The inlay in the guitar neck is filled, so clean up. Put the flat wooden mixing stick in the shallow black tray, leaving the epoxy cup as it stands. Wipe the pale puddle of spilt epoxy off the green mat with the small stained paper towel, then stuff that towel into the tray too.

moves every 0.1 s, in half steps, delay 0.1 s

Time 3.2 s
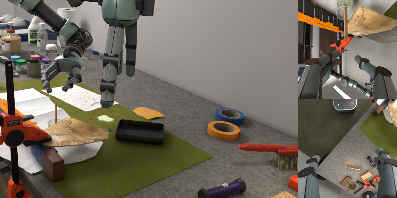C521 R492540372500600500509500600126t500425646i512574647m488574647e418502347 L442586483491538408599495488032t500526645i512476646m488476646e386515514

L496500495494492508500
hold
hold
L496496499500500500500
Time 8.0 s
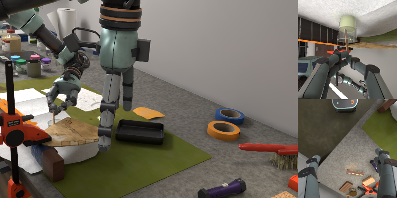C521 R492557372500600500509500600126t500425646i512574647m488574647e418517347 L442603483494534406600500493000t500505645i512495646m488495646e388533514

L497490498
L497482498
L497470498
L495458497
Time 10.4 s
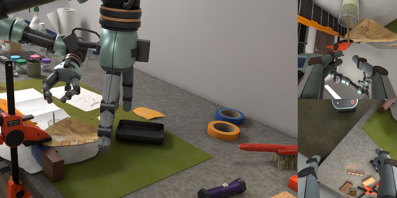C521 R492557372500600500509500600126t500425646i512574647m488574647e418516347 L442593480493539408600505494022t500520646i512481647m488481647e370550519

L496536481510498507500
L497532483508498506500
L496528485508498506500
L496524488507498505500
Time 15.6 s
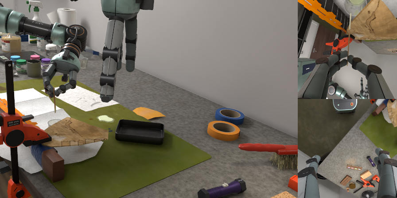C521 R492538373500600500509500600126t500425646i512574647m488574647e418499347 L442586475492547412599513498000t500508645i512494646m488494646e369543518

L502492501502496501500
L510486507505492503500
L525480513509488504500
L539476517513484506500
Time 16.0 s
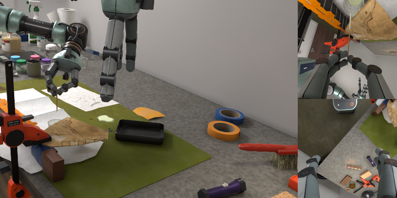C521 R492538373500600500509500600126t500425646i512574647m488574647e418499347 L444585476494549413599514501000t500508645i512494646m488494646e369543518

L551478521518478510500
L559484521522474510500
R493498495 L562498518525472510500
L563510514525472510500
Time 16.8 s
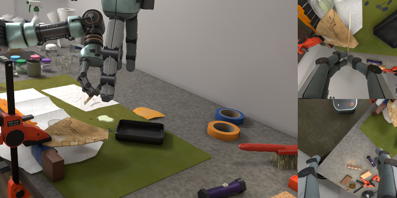C521 R492538372500600500509500600126t500425646i512574647m488574647e418499347 L470588483514574434589520541000t500508645i512494646m488494646e384559508

L575542508527470506500
L572540508524470507500
L573540511524468507500
L571538512524468507500
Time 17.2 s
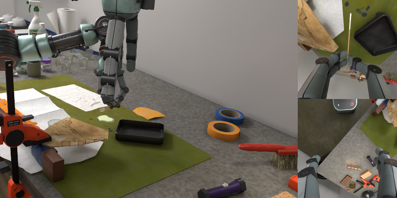C521 R492538372500600500509500600126t500425646i512574647m488574647e418499347 L486597486521584451578516561000t500508645i512494646m488494646e397566497

L569536513524468507500
L564534512523470509500
L560530512525470510500
L554528510524472511500
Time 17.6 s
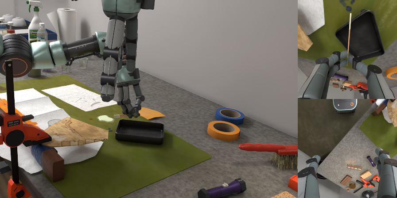C521 R492538372500600500509500600126t500425646i512574647m488574647e418499347 L501605489524592470562510578000t500508645i512494646m488494646e410566485

L543528508522476510500
L531528504519482508500
L519532504514486505500
L509532501509492504500
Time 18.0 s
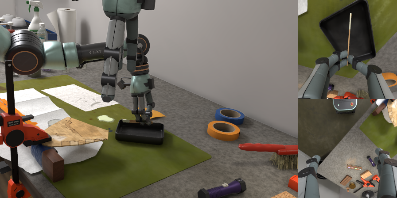C521 R492538372500600500509500600126t500425646i512574647m488574647e418499347 L509610491521597485549503587000t500508645i512494646m488494646e421560475

L500530500506496502500
L498524499t500490495i500508496m500508496
L496518499t500497499i500503499m500503499
L497510498t500501500i500499500m500499500
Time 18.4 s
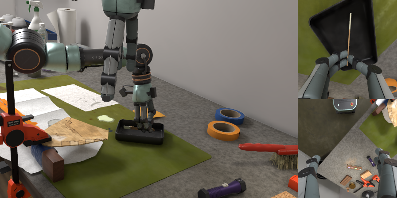C521 R492538372500600500509500600126t500425646i512574647m488574647e418499347 L511617491520597490546500589000t500508645i512494646m488494646e423558471

Lt500502500i500498500m500498500
L495498497t500503500i500497500m500497500
Lt500504500i500496500m500496500
Lt500508500i500491500m500491500
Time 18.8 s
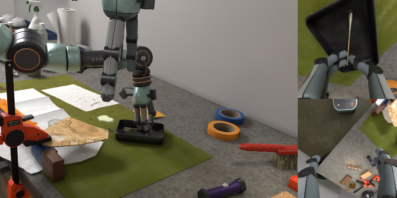C521 R492538372500600500509500600126t500425646i512574647m488574647e418499347 L511619491520597490546500589002t500511645i512492647m488492646e423558471

Lt500506500
Li500494500
Lt500502500
hold
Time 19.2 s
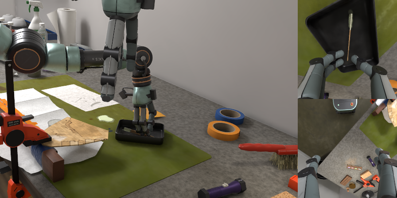C521 R492538372500600500509500600126t500425646i512574647m488574647e418499347 L511619491520597490546500589017t500518645i512483647m488483647e423558471

hold
hold
L494486498t500506500i500494500m500494500
L493476500
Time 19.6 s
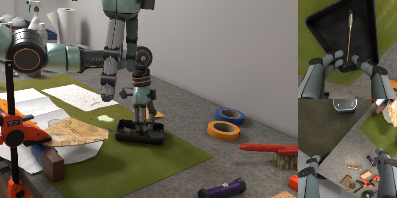C521 R492538372500600500509500600126t500425646i512574647m488574647e418499347 L511619491520597490546500589019t500519645i512482647m488483647e423558471

L490464508500496500500m500495500
L483458518499490502500t500503500i500496500m500496500
L472456534498482503500t500511500i500489500m500489500
L461460551498476503500t500518500i500481500m500481500
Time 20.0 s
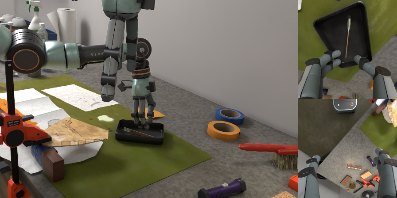C521 R492538372500600500509500600126t500425646i512574647m488574647e418499347 L510613493520598490543500590031t500525645i512477647m488477647e422558473

L449472564499470504500t500524500i500476500m500476500
L442480574498466506500t500525500i500474500m500473500
L436486580500462507500t500527500i500473500m500473500
L433486580500460507500t500524500i500475499m500475499
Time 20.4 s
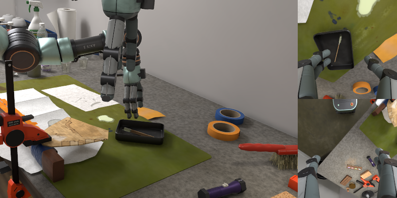C521 R492538373500600500509500600126t500425646i512574647m488574647e418499347 L499607508518598494521503598089t500554646i512448647m488447647e416561482

L434486576501462506500t500515500m500484499
L430486578501462506500i500492499m500492499
L429490580501462506500t500505499i500497500
L429492580499462504500t500502499m500499500
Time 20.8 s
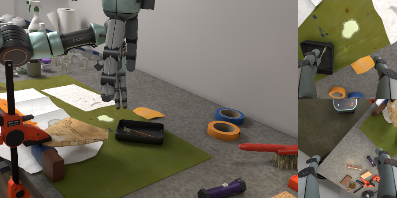C521 R492538372500600500509500600126t500425646i512574647m488574647e418499347 L488605523515599498497502600126t500573646i512427646m488427646e406561493

L431498576499462504500t500501500
L428502577501462503500
L425508577499460504500
L426510576498462503500
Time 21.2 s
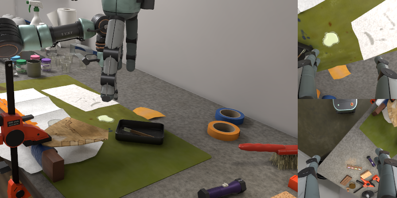C521 R492538372500600500509500600126t500425646i512574647m488574647e418499347 L474605539512599502470502595126t500575645i512426647m488426646e396558502

L426512573498462503500
L424512572498462503500
L425512567501462503500
L424510565501464503500
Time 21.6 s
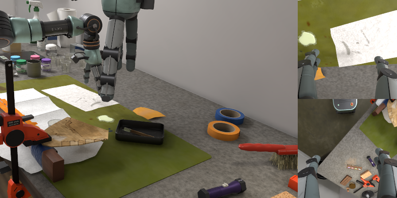C521 R492538372500600500509500600126t500425646i512574647m488574647e418499347 L459608555509600503445502583126t500575646i512426647m488426646e387553509

L431506555501468503500
L442502543501472503500
L458500529501480503500
L472498517499488502500
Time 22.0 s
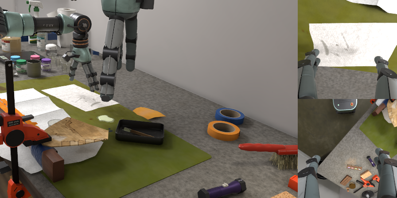C521 R492538372500600500509500600126t500425646i512574647m488574647e418499347 L445610568506600505425501567126t500575646i512426647m488426646e381549513

L484496506500494500500
hold
hold
hold
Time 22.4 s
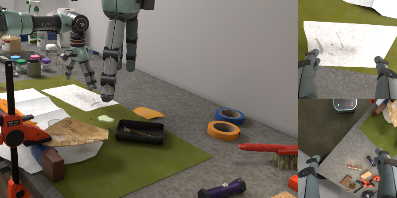C521 R492538372500600500509500600126t500425646i512574647m488574647e418499347 L442610570505600505423501564126t500575646i512426647m488426646e380548514

hold
hold
L497498493
hold
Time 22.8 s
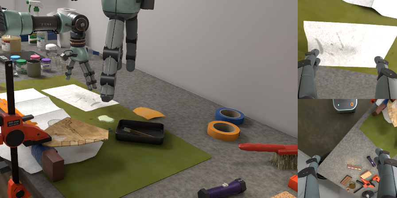C521 R492538372500600500509500600126t500425646i512574647m488574647e418499347 L442610570505600505423501564126t500575646i512426647m488426646e380548514

hold
hold
L495506497
L495518497
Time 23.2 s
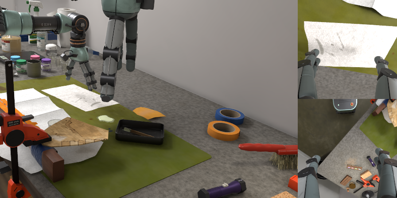C521 R492538372500600500509500600126t500425646i512574647m488574647e418499347 L443611570505600505423501564126t500575646i512426647m488426646e379548514

L495536497
L497544498
L497546498
L497536498
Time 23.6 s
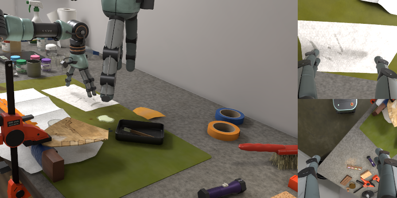C521 R492538372500600500509500600126t500425646i512574647m488574647e418499347 L442619570505600505423501564126t500575646i512426647m488426646e381551512

L495524497
L495512497
hold
hold
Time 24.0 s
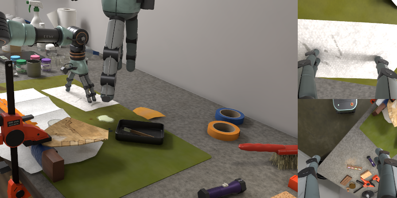C521 R492538372500600500509500600126t500425646i512574647m488574647e418499347 L442623570505600505423501564126t500575646i512426647m488426646e384553510

hold
Lt500497500i500503500m500503500
L495498497t500491503i500507502m500507503
Lt500480506i500516505m500516505
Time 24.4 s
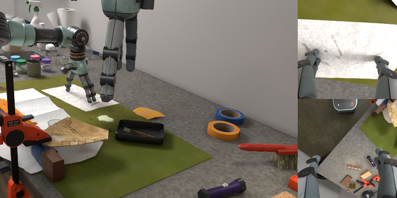C521 R492538372500600500509500600126t500425646i512574647m488574647e418499347 L442623570505600505423501564126t500575645i512427646m488428647e384554510

Lt500468506i500525506m500524505
Lt500470504i500523504m500521503
L499502494t500476502m500514501
Lt500481500i500515501m500508500
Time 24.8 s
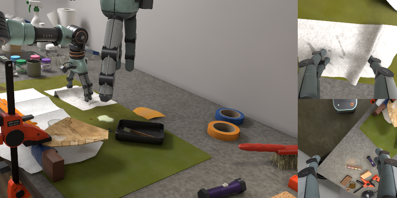C521 R491538372500600500509500600126t500425646i512574647m488574647e418499347 L442622570505600506423500564089t500554651i512443651m488451652e384553510

Lt500483498i500513500m500506499
Lt500483497i500515499m500507498
Lt500486496i500516498m500507497
Lt500493496i500514497m500504497
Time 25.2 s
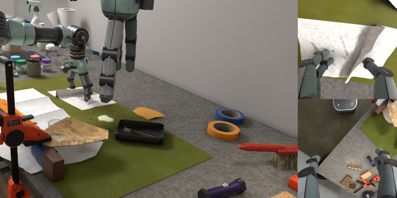C521 R492538372500600500509500600126t500425646i512574647m488574647e418499347 L443622570505600505423501564070t500540649i512448650m488458651e384553510

Lt500486494i500525495m500515495
Lt500496497i500518497m500508497
L493500500t500503500i500510499m500502499
Lt500509502i500501500m500495501
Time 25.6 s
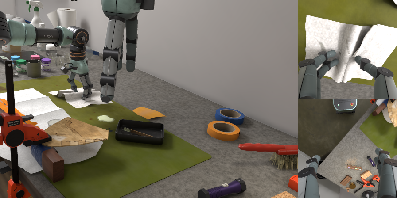C521 R492538372500600500509500600126t500425646i512574647m488574647e418499347 L443623570506600504423502564042t500527644i512465646m488471646e384553510

L494498498t500516502i500492501m500486501
Lt500523501i500482501m500478501
L495498497t500522500i500480500m500478500
Lt500515499i500478499
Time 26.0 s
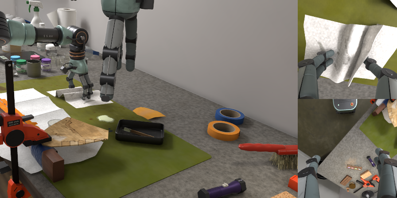C521 R492538373500600500509500600126t500425646i512574647m488574647e418499347 L442623570505600505423501564075t500548646i512459647m488453648e384553510

R495500497 Li500481498m500493499
L499498494i500486498
Li500490498
Li500500499
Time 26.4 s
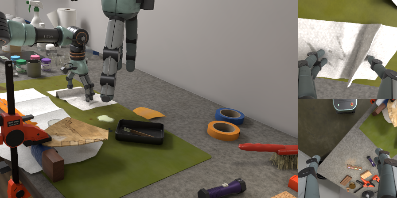C521 R492538372500600500509500600126t500425646i512574647m488574647e418499347 L442623570505600505423501564101t500558645i512437646m488443647e384554510

Li500506501
R492498497 Lt500497500i500507501m500503499
Lt500497501i500505502m500501500
Lt500488501i500510502m500508501
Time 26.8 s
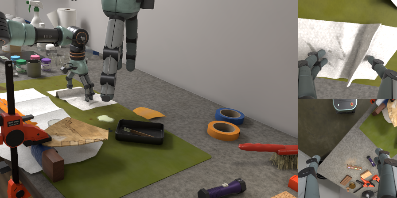C521 R492538372500600500509500600126t500425646i512574647m488574647e419500347 L442623570505600505423501564097t500557645i512442646m488445646e384553510

Lt500500501i500503501m500503501
Lt500491501i500511501m500510501
Lt500483499i500517500m500516499
Lt500476497i500521499m500520498
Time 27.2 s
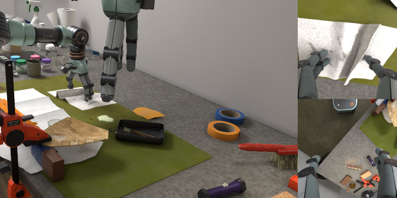C521 R492538372500600500509500600126t500425646i512574647m488574647e419500347 L442623570505600505423501564083t500550647i512448647m488452648e384553510

Lt500479496i500520498m500517497
Li500514498m500510498
Lt500501500i500504499m500501500
Lt500506501i500499500m500496501
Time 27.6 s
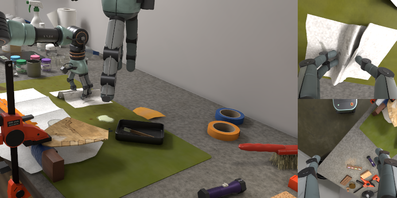C521 R492538373500600500509500600126t500425646i512574647m488574647e419500347 L442623570505600505423501564040t500527643i512468646m488471645e384553510

Lt500518502i500488501m500485502
Lt500507501i500496501m500494501
L498496496498500499500t500508501i500491501m500493500
Re496494499 Lt500500501i500496501m500501500
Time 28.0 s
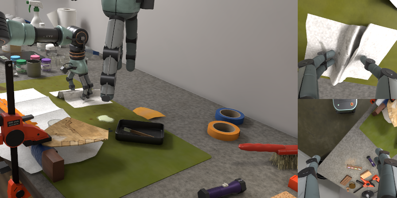C521 R492538373500600500509500600126t500425646i512574647m488574647e419500347 L442623570505600505423501564060t500539645i512463646m488462647e384553510

hold
Lt500496500i500504500m500504500
Lt500494499i500505499
Lt500483497i500514498m500512498
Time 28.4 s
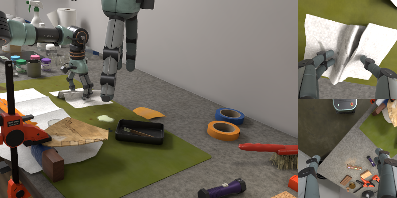C521 R492538372500600500509500600126t500425646i512574647m488574647e418498347 L442623570506600504423502564059t500539646i512461647m488463647e385553510

Lt500473493i500521496m500520496
Lt500473491i500522495m500522495
Lt500507503i500498502m500498502
Lt500514505i500493503m500493503
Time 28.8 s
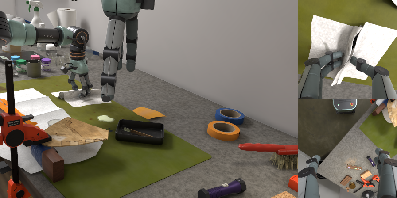C521 R492538372500600500509500600126t500425646i512574647m488574647e418499347 L442623570506600504423502564012t500512639i512483643m488483643e385553510

Lt500514505i500492503m500492503
Lt500502502i500499501m500499501
L495496497499500497500t500492499i500505499m500506499
Lt500483495i500512497m500513497
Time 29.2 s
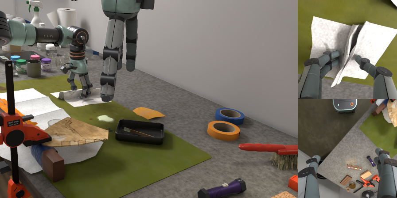C521 R492538372500600500509500600126t500425646i512574647m488574647e418499347 L442623570506600504423502564034t500526645i512475646m488475646e385553510

Lt500475490i500519494m500519494
Li500516495m500516495
Lt500508505i500496503m500496503
L496496495502500501500t500506505i500496503m500496503
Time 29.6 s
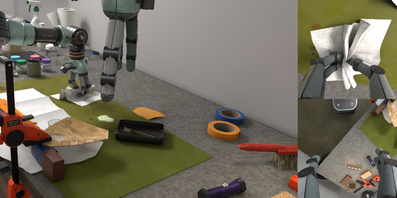C521 R492538373500600500509500600126t500425646i512574647m488574647e418499347 L442623570507600504423503564000t500506639i512490642m488490642e384553510

Lt500495499i500505499m500505499
Lt500480491i500516494m500516494
L496494495t500481490i500516493m500516493
Li500514495m500513495
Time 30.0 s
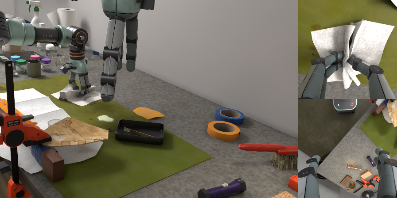C521 R492538372500600500509500600126t500425646i512574647m488574647e419500347 L442623570506600504423502564000t500506641i512490644m488491644e384553510

L495494497t500484492
Lm500513494
Lt500483491i500515494m500514494
hold
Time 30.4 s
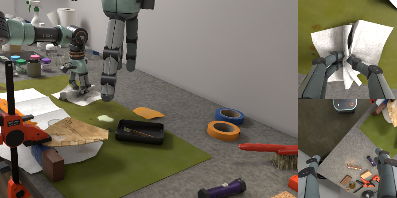C521 R492538372500600500509500600126t500425646i512574647m488574647e419500347 L442623570506600504423502564000t500506642i512490645m488491644e383553511

Li500516493m500515494
Lt500482490
Lm500515493
hold
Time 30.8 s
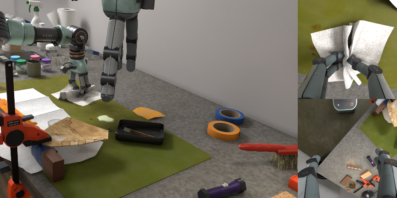C521 R492538373500600500509500600126t500425646i512574647m488574647e419500347 L442623570506600504423502564000t500506642i512491645m488492645e383553511

hold
L498490496
L498482496
Re496494499 L496472495
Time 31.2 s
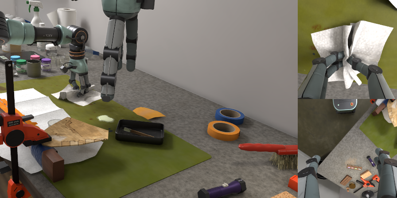C521 R492538373500600500509500600126t500425646i512574647m488574647e419500347 L442622570506600504423502564000t500506642i512491645m488492645e383553511

L496466495
L501460488
L509460477499502502500
L518468464499504502500
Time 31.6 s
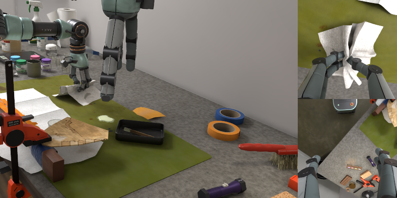C521 R492538373500600500509500600126t500425646i512574647m488574647e418499347 L443616569506600504423502564000t500506642i512491645m488492645e381551512

L526474452499504502500
L531484444499504502500
L536490437497504501500
L538494434497506501500
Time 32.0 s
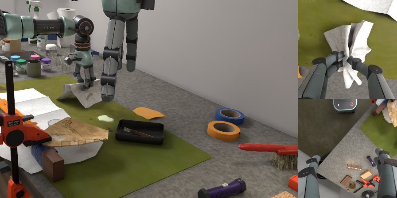C521 R492538372500600500509500600126t500425646i512574647m488574647e419500347 L449612559505600503425501566000t500506642i512491645m488492645e380551513

L537492436499506502500
L539492432498506503500
L541492433
L540492435497504501500
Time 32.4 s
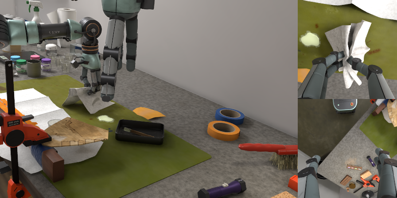C521 R492538373500600500509500600126t500425646i512574647m488574647e419500347 L457611548503600502427501569000t500506642i512491645m488492645e384555509

L537492436499506502500
L537492436499506502500
L536494437498506503500
L534494443
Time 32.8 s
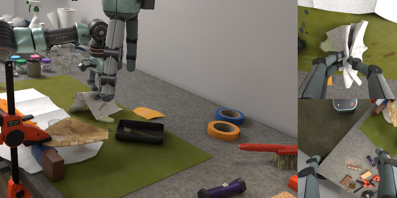C521 R492538373500600500509500600126t500425646i512574647m488574647e419500347 L466610534502600501430501571000t500506642i512491645m488492645e390560504

L526494455499504502500
L518494466
L509496480
L502496489
